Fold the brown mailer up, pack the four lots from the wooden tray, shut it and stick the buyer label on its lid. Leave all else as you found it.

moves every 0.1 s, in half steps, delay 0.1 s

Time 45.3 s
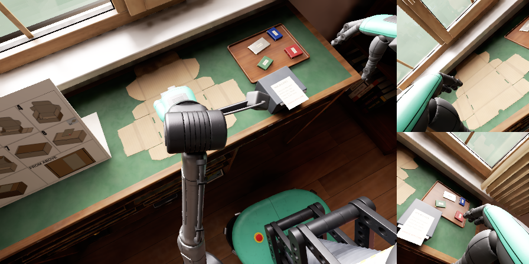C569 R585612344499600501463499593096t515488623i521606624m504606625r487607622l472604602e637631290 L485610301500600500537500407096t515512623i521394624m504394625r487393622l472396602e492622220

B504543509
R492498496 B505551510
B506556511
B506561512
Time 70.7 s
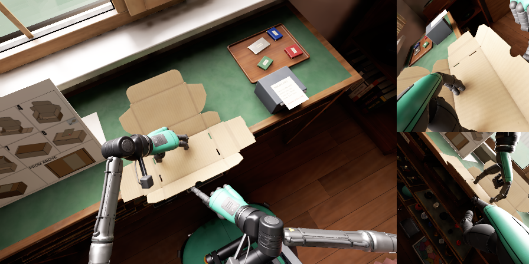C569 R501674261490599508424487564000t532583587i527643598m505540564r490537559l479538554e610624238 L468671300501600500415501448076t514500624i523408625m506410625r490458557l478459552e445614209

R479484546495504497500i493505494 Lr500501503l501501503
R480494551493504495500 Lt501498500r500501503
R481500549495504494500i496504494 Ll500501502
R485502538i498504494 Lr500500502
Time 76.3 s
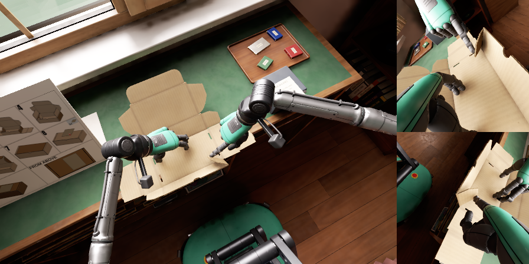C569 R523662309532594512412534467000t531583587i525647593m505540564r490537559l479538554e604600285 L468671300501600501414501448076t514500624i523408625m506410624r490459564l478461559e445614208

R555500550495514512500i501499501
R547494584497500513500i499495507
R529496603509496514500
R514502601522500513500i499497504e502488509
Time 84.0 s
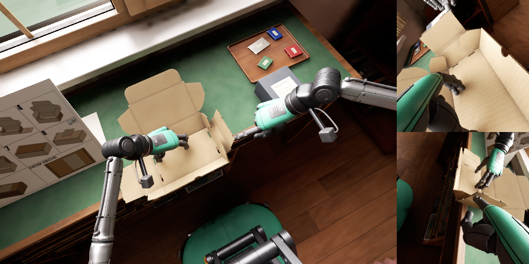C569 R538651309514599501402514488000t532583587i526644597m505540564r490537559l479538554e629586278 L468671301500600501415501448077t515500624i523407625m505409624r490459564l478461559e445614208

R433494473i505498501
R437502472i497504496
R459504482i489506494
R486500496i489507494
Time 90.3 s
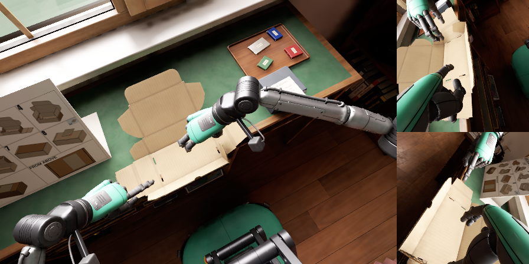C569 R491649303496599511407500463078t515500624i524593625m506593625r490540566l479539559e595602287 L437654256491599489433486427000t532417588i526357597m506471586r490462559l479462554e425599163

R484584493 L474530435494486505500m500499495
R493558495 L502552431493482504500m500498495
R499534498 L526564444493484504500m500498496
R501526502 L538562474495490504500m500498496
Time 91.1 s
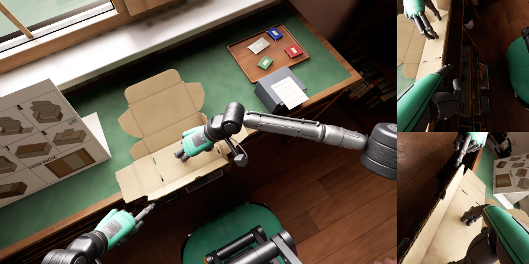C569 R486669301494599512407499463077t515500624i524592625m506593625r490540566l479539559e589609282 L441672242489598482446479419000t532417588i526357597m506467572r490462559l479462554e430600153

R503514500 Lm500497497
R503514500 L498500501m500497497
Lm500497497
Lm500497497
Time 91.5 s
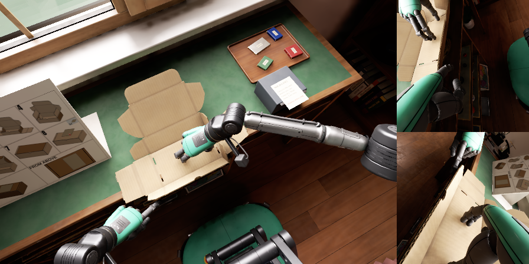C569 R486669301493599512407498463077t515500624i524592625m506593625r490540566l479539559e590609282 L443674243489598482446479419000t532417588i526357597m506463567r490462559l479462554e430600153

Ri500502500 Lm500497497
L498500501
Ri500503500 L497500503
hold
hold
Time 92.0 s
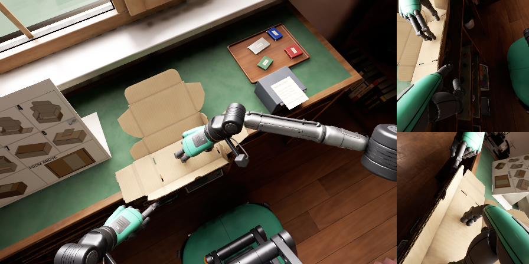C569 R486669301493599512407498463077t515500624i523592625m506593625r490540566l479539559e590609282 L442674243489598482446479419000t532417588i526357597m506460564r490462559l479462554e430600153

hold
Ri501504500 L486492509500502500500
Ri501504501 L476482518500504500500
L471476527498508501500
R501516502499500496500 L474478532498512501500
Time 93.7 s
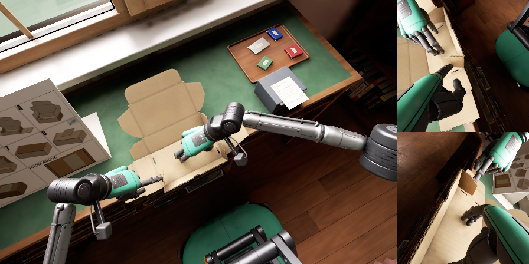C569 R486669301494599511407499463080t515499624i524597625m506593625r490540566l479539559e589609282 L439663267475595481422468447000t532417588i525355595m506460564r490462559l479462554e429607184

R505520503i500498500m500499500 L537512513495518507500i503502502
R505520503498500501500t500507501i500495501m500497500r500500499 L535516502497512505500i505502501
Rt500512501i499492501m500495500r500500497l500500497 L523512499i505501500
Rt500513501i499491502m500495500l501500497 L506506500i504498498
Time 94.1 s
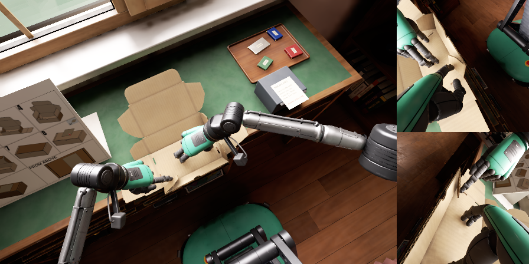C569 R486669301494599511407499463080t515499625i524596625m506592625r490540566l479539559e589609282 L446665270467593482417463458000t532417588i527358598m506460564r490462559l479462554e431609190

Rt500512501i499492501m500497500r500500497 L477494501502492496500i503498499
Rt500509500i499493501m500501500r500500497l501501498 L455484496504482492500i501499499
Rt500507500i500495500l500500498 L446486482505474491500i498498499
Rt500505500m500503500r499500497l500500498 L447498471505472488500i496499499
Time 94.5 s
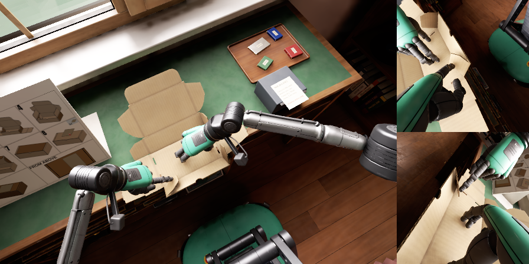C569 R486669301494599511407499463076t515500624i524595625m506588625r491540562l479540555e589609282 L442663270471594482419466452000t532417588i529357597m506460564r490462559l479462554e429607186

Rt500504500i500497500r499501498l500501499 L430502485501476486500i498499500
Ri500497501m500502500r500501500l500501500 L413498508497480484500i499501501
Rt500503501m500502500r500501502l500500502 L417500525498480486500
L436504530502476490500
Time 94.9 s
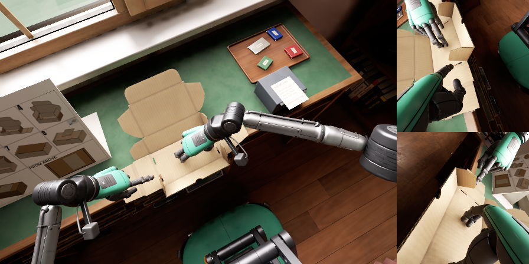C569 R486669301494599511407498463078t515499624i524595625m506591625r490541560l479541554e589609282 L430663267482596479425473440000t532417588i527356597m506460564r490462559l479462554e428606183

Ri500498500r500500502l500499502 L452510530507472496500
L459510529510468499500
Rr500500502l501499502 L462512529511468501500
Rt500503500 L464516532513470503500
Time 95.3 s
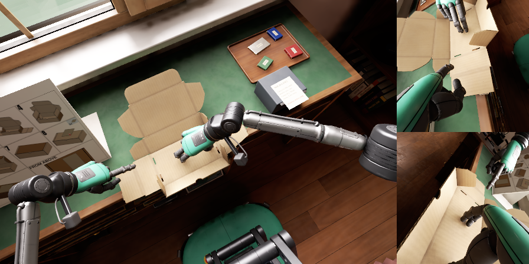C569 R486669301494599511407498463079t515499624i524594625m506592625r490541563l478540557e589609282 L419665272491598480436479426000t532417588i527357597m506460564r490462559l479462554e428606186

L468536543511480504500
L471550550509490505500
L482540538
Rr500499501 L491518518
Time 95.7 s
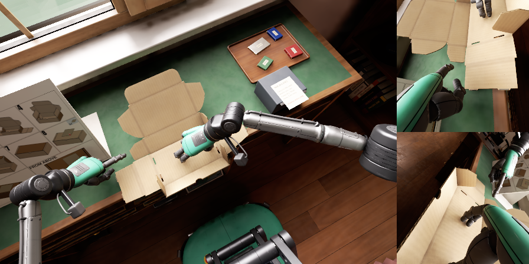C569 R486669301494599511407498463079t515499624i524594625m506592625r490541564l479539558e589609282 L412672281492599487449484415000t532417588i527357597m506460564r490462559l479462554e431608193

hold
Rm500501500 L501502502501500502500
hold
Rt500502501
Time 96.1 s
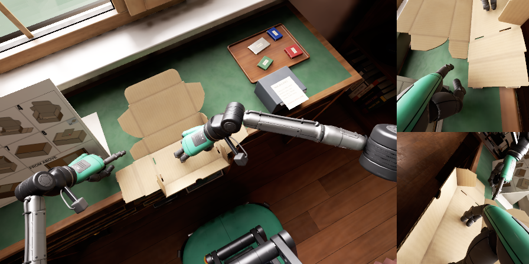C569 R486669301494599511407498463079t515499624i524594625m506593625r490540565l479539558e589609282 L412673282491599488449484415000t532417588i527357597m506460564r490462559l479462554e431608193

L504502505
L512506508
L520510512
Rt500503500 L522510513
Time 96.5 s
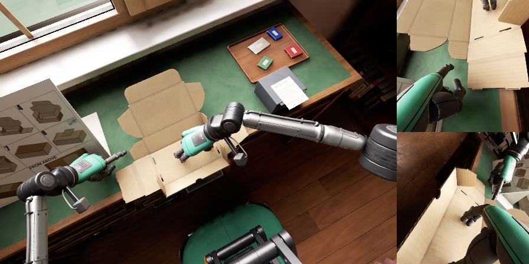C569 R486669301494599511407498463079t515499624i524594625m506593625r490540565l479539558e589609282 L413674282491599488449485415000t532417588i527357597m506460564r490462559l479462554e432608194

Rt500504500m500499500 L521504509
Rr500501499 L517494501499500498500
Rl500501499 L516488494496498498500
Rt500503501 L518484493495498497500i502499499
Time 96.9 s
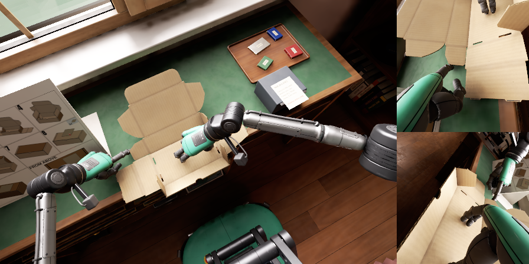C569 R486669301494599511407498463079t515499624i524594625m506592625r490540565l479539558e589609282 L417674283491599487449484415000t532417588i525357597m506460564r490462559l479462554e432609193

L519484492495498497500i504498498
Rl500500501 L520484493492498496500i507497496
Rm500501500 L525482495492504499500i510497495
Rt500503500 L529476497490516503500i513497495
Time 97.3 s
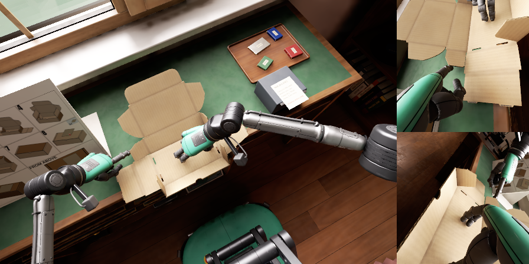C569 R486669301494599511407498463079t515498624i524594625m506592625r490541564l479540558e589609282 L420670281493598483451482414000t532417588i526357597m506460564r490462559l479462554e432609191

L530472498491526508500i508498496
Rr500499501 L530472501491528511500i501500500
L532478507491526511500i491502504
L534482516492522509500i487504506
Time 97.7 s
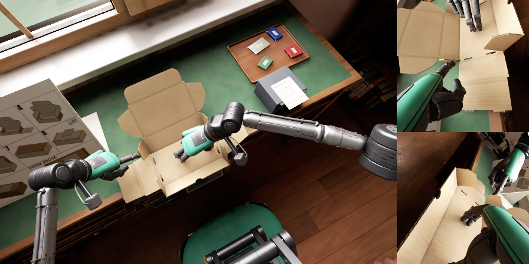C569 R486669301494599511407498463080t515499624i524594625m506593625r490541564l479540558e589609282 L425666280486597480441475423000t532417588i534355594m506460564r490462559l479462554e431607192

L536488522491516508500i488505506
L538494523491506508500i490501500
L536502524491500508500i498496494
L533510527492496506500i507496495
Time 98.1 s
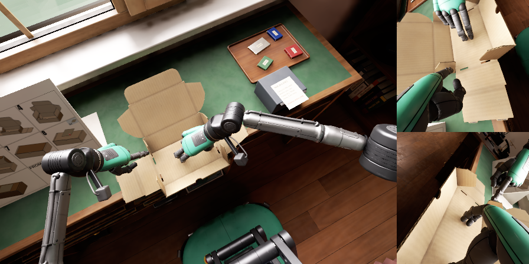C569 R486669301494599511407498463080t515499624i524594625m506593625r490540565l479540558e589609282 L432662283478595476435467431000t532417588i518361601m506460564r490462559l479462554e432607198

L524516529494494505500i512496495
L519524529i513495492
L509522524i513495493
L503514513i509498497
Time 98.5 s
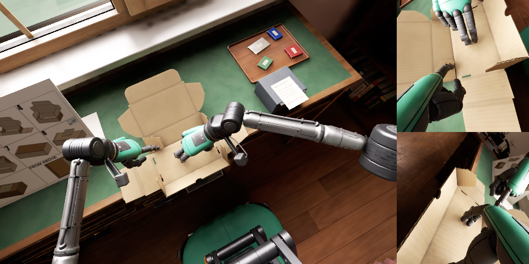C569 R486669301494599511407498463080t515499624i524594625m506593625r490540565l479540558e589609282 L437665288475593471438462431000t532417588i529356595m506460564r490462559l479462554e435608205

L491498495502502499500i500503505
L475480474505504496500i489507511
L458476459508504494500i487509512
L448486457509500489500i487507508
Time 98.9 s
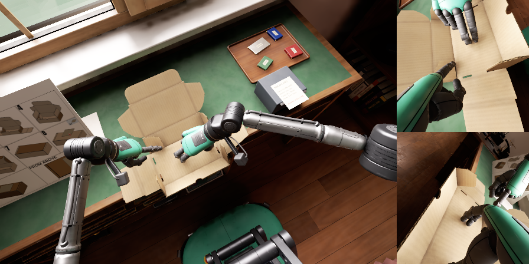C569 R486669301494599511407498463080t515499624i524594625m506593625r490540565l479540558e589609282 L435664286476594474436465431000t532417588i529357598m506460564r490462559l479462554e433607201

L452500449511494488500i494500499
L464506429509486489500i502496495
L474506410509482492500i505495495
L477506401509478492500i504497497
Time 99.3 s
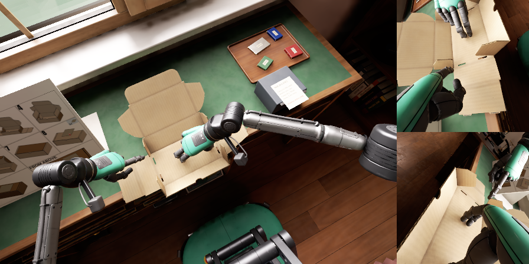C569 R486669301494599511407498463080t515499624i524594625m506593625r490540565l479540558e589609282 L427664274484597480438474425000t532417588i523359599m506460564r490462559l479462554e429607183

L480510402509478492500i502499499
L486516402509478492500i501498498
L490522404508480494500i501496495e501462389
L492526403508480494500i501498497e506456396
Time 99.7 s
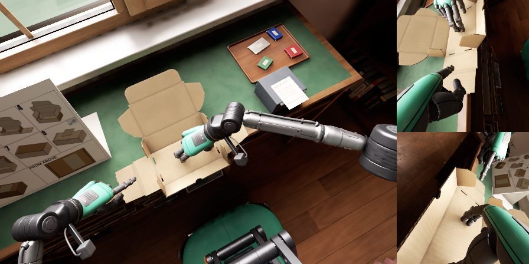C569 R486669301494599511407498463080t515499624i524594625m506593625r490540565l479540558e589609282 L424665257490598485448482417000t532417588i526357598m506460564r490462559l479462554e427602165

Re501500502 L492528403508480494500i500501500e513450403
L492526403508480494500i500502502e521450410
L494522421505484496500e523464431
L497514459
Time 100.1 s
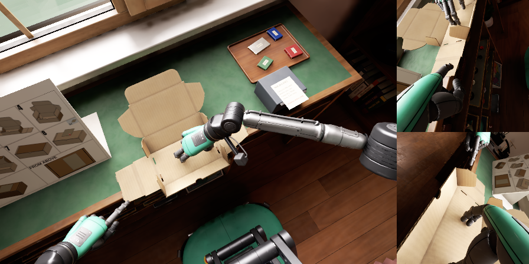C569 R486669301494599511407498463080t515499624i524594625m506593625r490540565l479540558e589608283 L423670237496599490460490409000t532417588i527356596m506460564r490462559l479462554e429592144

L499506490
hold
hold
hold
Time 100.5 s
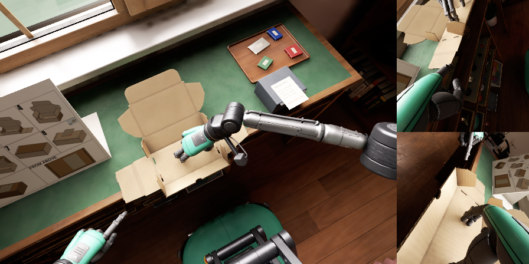C569 R486669301494599511407498463080t515499624i524594625m506593625r490540565l479540558e589608283 L423671232497600491463490408000t532417588i527356597m506460564r490462559l479462554e431590140

hold
hold
L501502504
hold
hold
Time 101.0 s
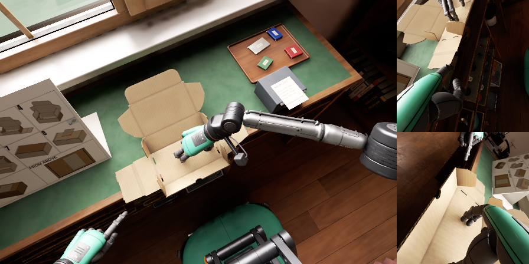C569 R486669301494599511407498463080t515499624i524594625m506593625r490540565l479540558e589608283 L423671232497600491463490408000t532417588i527356597m506460564r490462559l479462554e431590140

hold
L501526504505498496500
L502550509509498495500
L503566510512500495500
L503560516513502497500
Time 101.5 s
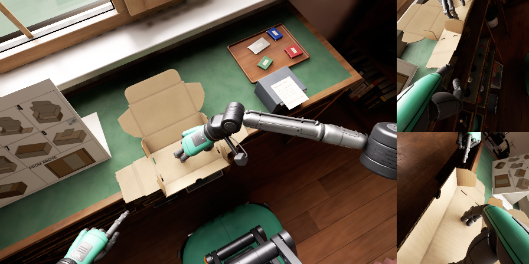C569 R486669301494599511407498463080t515499624i524594625m506593625r490540565l479540558e589608283 L423678233499600494463494407000t532417588i527356597m506460564r490462559l479462554e434596142

L503540534510502497500
L499514555507506496500
L493484558503510500500
L490464545498516501500
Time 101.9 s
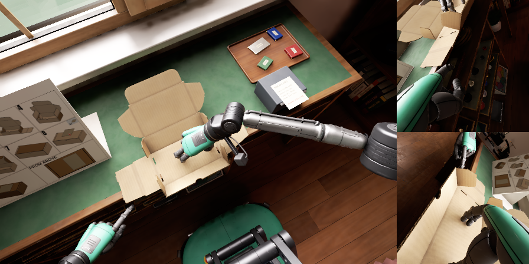C569 R486669301494599511407498463080t515499624i524594625m506593625r490540565l479540558e589608283 L424684239501600501461501408000t532417588i527356597m506460564r490462559l479462554e436602146

L487446532497520503500
L491436526494522502500
L495432528493522504500i498498498
L500432531493524504500i496497497
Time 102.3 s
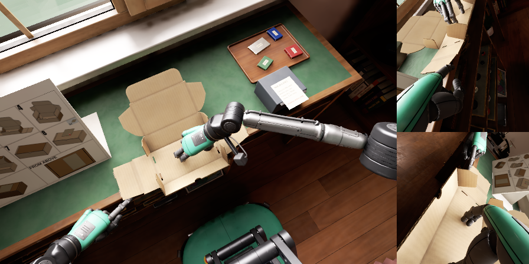C569 R486669301494599511407498463080t516499624i523594625m506593625r490540565l479540558e589608283 L422675246500600499450499414000t532417588i528358598m506460564r490462559l479462554e431601152

R506520500497498500500 L507434536491524505500i495496495
L514434538491524505500i495497495
L526440538491522505500i498496494
L536448537494518505500i502496494
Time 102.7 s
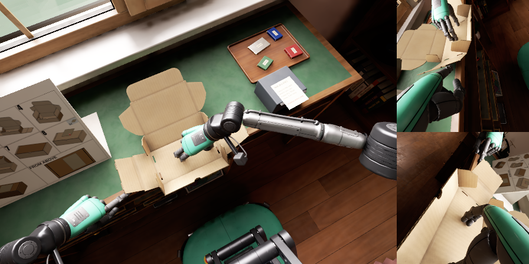C569 R486669301494599511407498463080t516498624i522594625m506593625r490540565l479540558e589608283 L423662252495600494436492424000t532417588i523356597m506460564r490462559l479462554e426598159

R507520499 L546456537494512505500i506496494
L552462534492506506500i510496494
L560472534492504506500i511497494
L562480534494502505500i508497494
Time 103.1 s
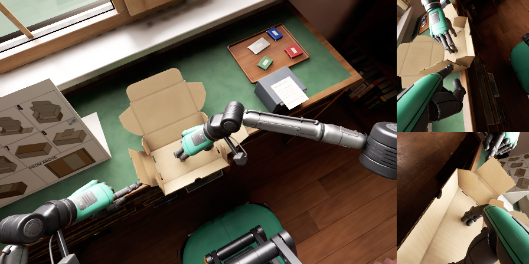C569 R486669301494599511407498463080t516498624i522594625m506593625r490540565l479540558e589608283 L431653259490599489430486430000t532417588i528355595m506460564r490462559l479462554e424599167

L565492534i502496494
L561502532i494495494
L539506522i488495493
L509502508i488497496
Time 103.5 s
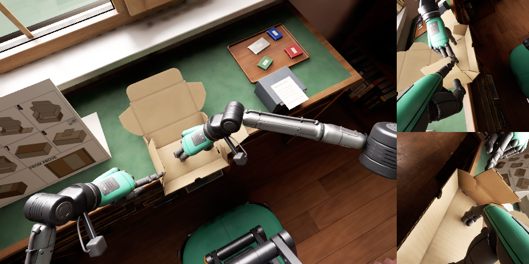C569 R486669301494599511407498463080t516498624i522594625m506593625r490540565l479540558e589608283 L444651265488598487429482432000t532417588i532352590m506460564r490462559l479462554e426604175

L473498489i488501501
L444498474i494505506
L428502467i503506508
L425508466i511507510
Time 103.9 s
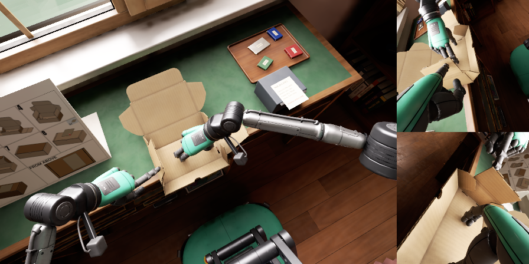C569 R486669301494599511407498463080t516498624i522594625m506593625r490540565l479540558e589608283 L441650263488598487429482431000t532417588i517352590m506460564r490462559l479462554e425602173

L428520467502500499500i511510511
L429526468505500496500i509506506
L430520473503500495500i502499498
L431502480503502495500i498494494
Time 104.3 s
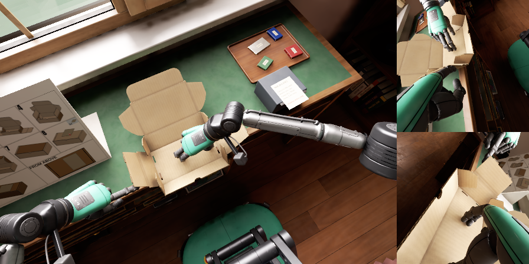C569 R486669301494599511407498463080t516498624i522594625m506593625r490540565l479540558e589608283 L424654255490599489429485431000t532417588i531362603m506460564r490462559l479462554e423597165

L430482485503504495500i496495495
L434468490505506496500
L455474496
hold
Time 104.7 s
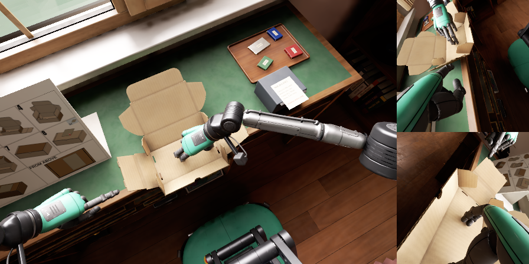C569 R486669301494599511407498463080t516498624i522594625m506593625r490540565l479540558e589608283 L413651253493599492427489432000t532417588i527357597m506460564r490462559l479462554e421594164

hold
hold
L527490532500504497500t493535530i499538525m499497535r500498506l500500503
L551480561503506495500t489557536i497568529m500469561
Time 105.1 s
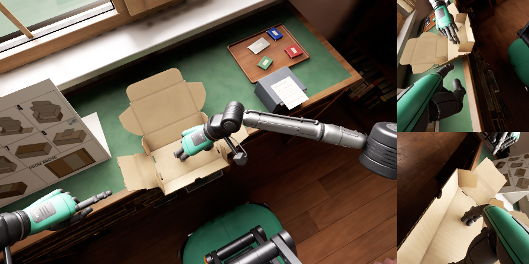C569 R486669301494599511407498463080t516498624i522594625m506593625r490540565l479540558e589608283 L411650252493599492427489433000t531418590i527358599m506461566r490462560l479462555e421594166

L568474578505508493500t489550527m501464552r500498505
L567474577505508493500t490534509m501473520l500500501
L567474577505508493500t493516502i499509500m501489504l500499502
L564476577505508493500
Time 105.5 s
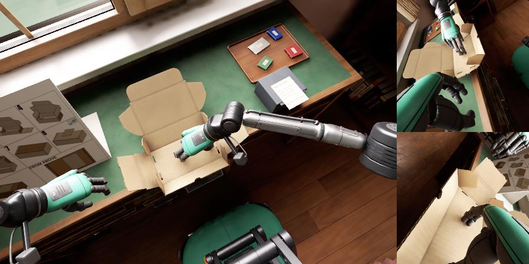C569 R486669301494599510407498463080t516498624i522594625m506593625r490540565l479540558e589608283 L422645265496600495423494436031t520473624i524423626m506430624r490460566l479462558e422599175

L563482578503510495500
L561492582503512495500
L557510583502514496500
L553524586500514497500
